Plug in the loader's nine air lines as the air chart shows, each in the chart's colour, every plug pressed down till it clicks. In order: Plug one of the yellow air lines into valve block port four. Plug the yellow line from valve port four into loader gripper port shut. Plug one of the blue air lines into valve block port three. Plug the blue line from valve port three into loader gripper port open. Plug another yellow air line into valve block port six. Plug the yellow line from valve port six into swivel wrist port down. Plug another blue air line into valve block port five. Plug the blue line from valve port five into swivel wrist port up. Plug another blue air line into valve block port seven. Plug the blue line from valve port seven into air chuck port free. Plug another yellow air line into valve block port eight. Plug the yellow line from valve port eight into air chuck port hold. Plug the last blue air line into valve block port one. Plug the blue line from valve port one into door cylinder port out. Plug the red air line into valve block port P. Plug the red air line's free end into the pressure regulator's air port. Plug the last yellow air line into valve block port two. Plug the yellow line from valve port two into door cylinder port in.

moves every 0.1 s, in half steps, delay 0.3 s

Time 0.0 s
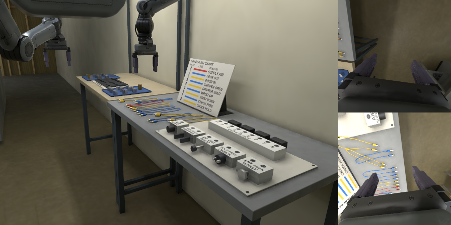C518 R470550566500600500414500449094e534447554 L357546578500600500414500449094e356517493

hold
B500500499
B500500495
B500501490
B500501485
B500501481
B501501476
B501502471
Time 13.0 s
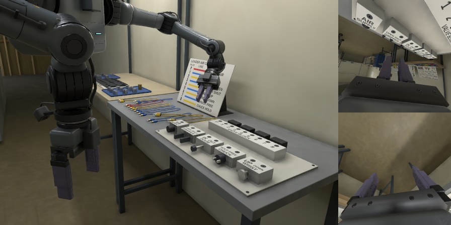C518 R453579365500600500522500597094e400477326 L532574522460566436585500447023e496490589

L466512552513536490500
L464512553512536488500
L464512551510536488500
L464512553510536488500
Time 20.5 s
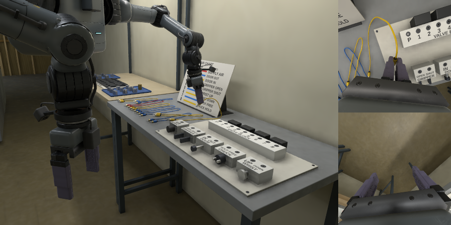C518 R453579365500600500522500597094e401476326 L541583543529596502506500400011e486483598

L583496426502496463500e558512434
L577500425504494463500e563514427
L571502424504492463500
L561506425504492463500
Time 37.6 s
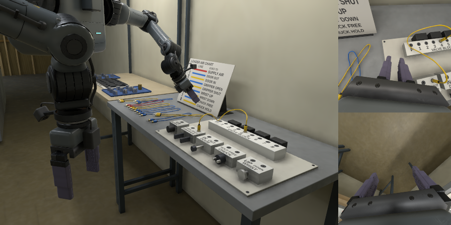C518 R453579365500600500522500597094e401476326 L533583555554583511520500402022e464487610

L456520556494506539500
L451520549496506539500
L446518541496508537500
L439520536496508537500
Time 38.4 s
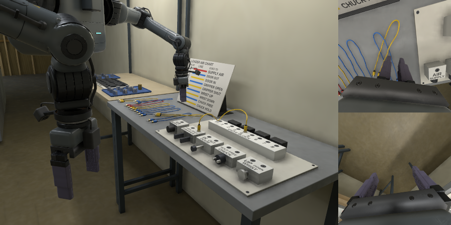C518 R453579365500600500522500597094e401476326 L514591580501600500510500400022e460485612

L430528520500508535500
L430532516502508534500
L435534513501508532500
L447530509500508526500
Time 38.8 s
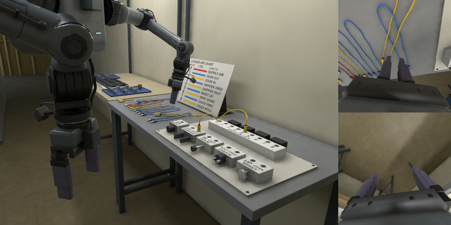C518 R453579365500600500522500597094e401476326 L499596585473596499503500400022e465487610

L457526507501506520500
L474514504
L492504501501502504500
hold
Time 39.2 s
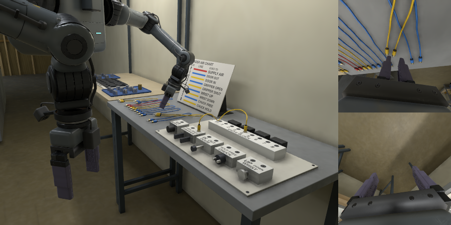C518 R453579365500600500522500597094e401476326 L486603588453588501497500400022e471492607

L500500500500500500500
hold
L500500500
hold
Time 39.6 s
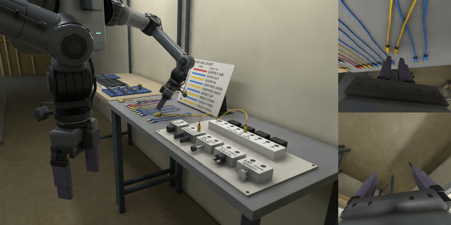C518 R453579365500600500522500597094e401476326 L484604588450586502496500400022e472492606

hold
L502524498e515504491
L501546494e526514484
L503546493
L500536498500498500500
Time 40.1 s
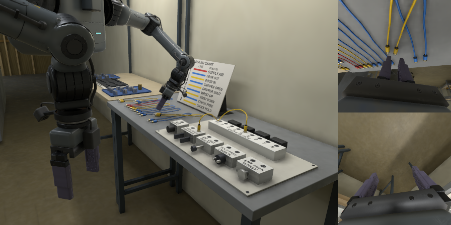C518 R453579365500600500522500597094e401476326 L484604588450586502496500400022e473493606

L500520502
hold
L500502500
L500502500500500498478
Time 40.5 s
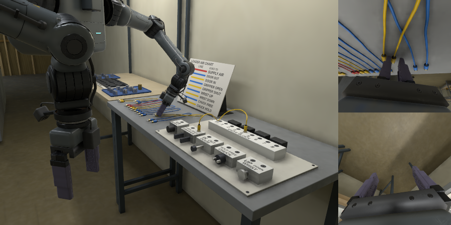C518 R453579365500600500522500597094e401476326 L484614587449586502497500400022e477496603

hold
hold
hold
hold
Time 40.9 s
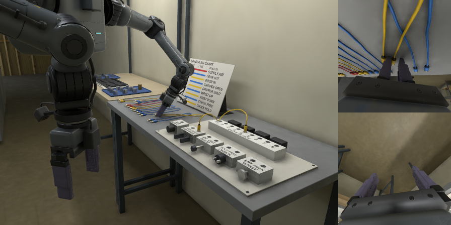C518 R453579365500600500522500597094e401476326 L484614587450587501497500400022e476496603

hold
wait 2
L505482483500494500500
L513464466500488500500
L520464448500480500500
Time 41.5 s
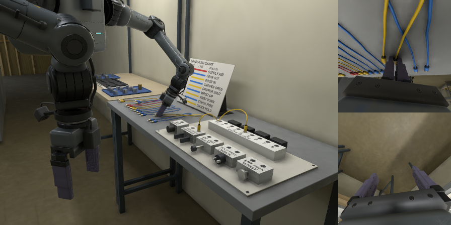C518 R453579365500600500522500597094e401476326 L484614587450587501497500400011e476496603

L524478435500474500500
L526490425500470502500
L528496421500470502500
L528500424500470500500
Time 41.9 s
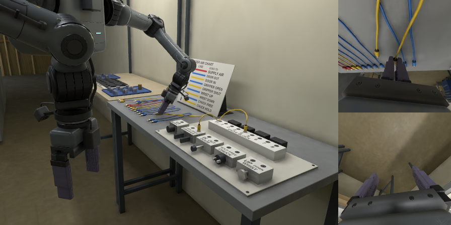C518 R453579365500600500522500597094e401476326 L488607577451587495511500401011e477495603

L525504429498472498500
L521514442498476498500
L517524455500482500500
L513528467500486500500e521514482
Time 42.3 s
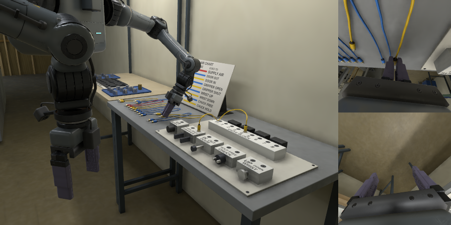C518 R453579365500600500522500597094e401476326 L494607560453587484533500406011e481497600

L508528476500490500511
L506518489
hold
L500500500
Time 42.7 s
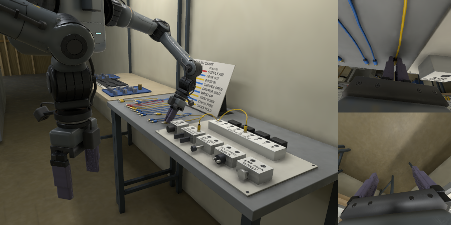C518 R453579365500600500522500597094e401476326 L497613552455586479543500410011e485500596

hold
hold
hold
L500476502
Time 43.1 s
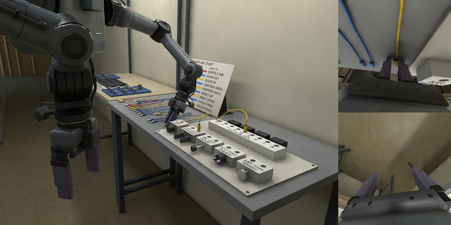C518 R453579365500600500522500597094e401476326 L497614552455587478544500410022e485501596

L497454509500502500500
L491452534500510500500
L482464562500518500500
L477476581500524500500
L474486589500526500500
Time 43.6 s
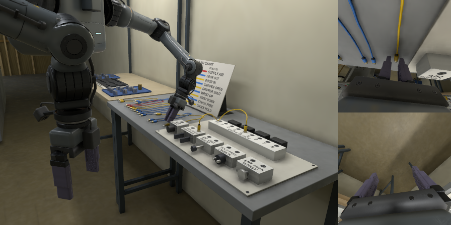C518 R453579365500600500522500597094e400476326 L497607553455587479542500409022e482497599

L474494589500526500500
L474500587500526502500
L475504585500526502500
L477508581500524500500
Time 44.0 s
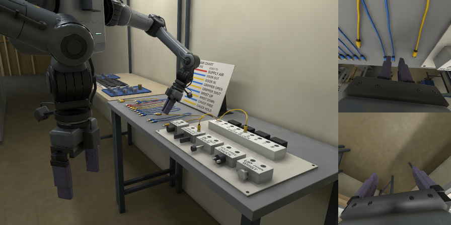C518 R453579365500600500522500597094e400477326 L492602571452587487525500403022e475493604

L481508568500520500500
L484506551502516500500
L492502528
L497500509
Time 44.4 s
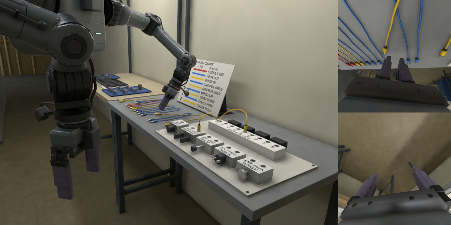C518 R453579365500600500522500597094e400477326 L486604589450587496507500400022e471492607

hold
hold
L500500500
hold
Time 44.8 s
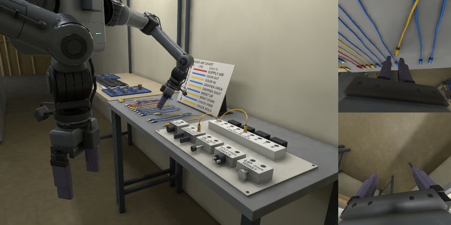C518 R453579365500600500522500597094e400476326 L485604595450587499502500400022e470491607

hold
L499524496500502500500
L501546492
L501548492
L501536496
L500520502500500500500
L500506502
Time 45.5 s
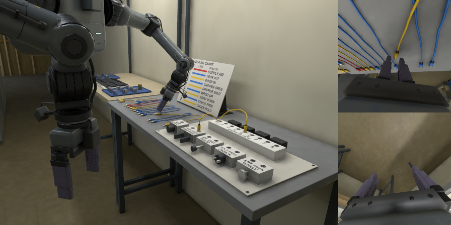C518 R453579365500600500522500597094e401476326 L485610593450587500501500400022e474495605

hold
L500502500500500500478
hold
hold
hold
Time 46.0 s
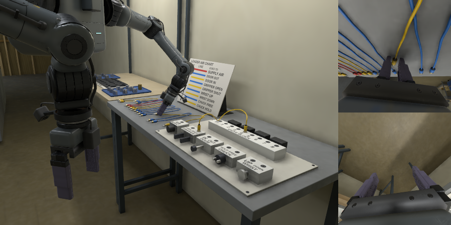C518 R453579365500600500522500597094e401476326 L485614593450586499501500400022e475496604

L498504500
hold
hold
hold
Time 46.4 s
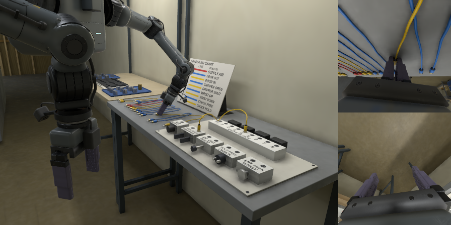C518 R453579365500600500522500597094e401476326 L485614593449586499501500400011e475497604

L502480489501494496500
L507462479501486494500
L510464472501478494500
L513478466499474492500
L516488459501474492500
L516494459501472492500
